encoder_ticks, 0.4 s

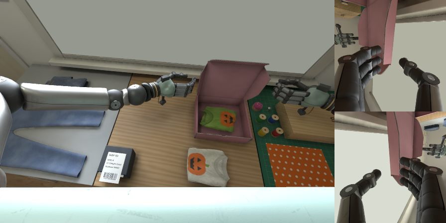R joints 21 86 -58 81 24 54 -10, 550 -471 233, 65 75 -16, -76 66 1, 35, tips 0 -27 144, 23 26 146, 0 26 146, -23 26 147. L joints 74 36 -112 104 21 -7 -18, 585 -90 229, 47 -87 -16, 88 48 -2, 35, tips 0 27 145, 23 -25 146, 0 -25 147, -23 -26 146. Torso joints 750. Base. Head 0 57. Camera 124 -2 703, 54 0 -84, 0 -100 0
2283,3024,1383,2974,2325,2659,1934,35,0,-27,144,23,26,146,0,26,146,-23,26,147,2888,2459,774,3229,2286,1973,1845,35,0,27,145,23,-25,146,0,-25,147,-23,-26,146,750,0,0,2048,2047,2699

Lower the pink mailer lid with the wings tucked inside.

2499,2892,1310,2760,2072,2880,1787,36,0,-27,144,23,25,146,0,26,146,-23,26,147,2900,2412,774,3057,2284,2211,1904,35,0,27,145,23,-26,147,0,-25,147,-23,-25,147,751,0,0,2048,2047,2699
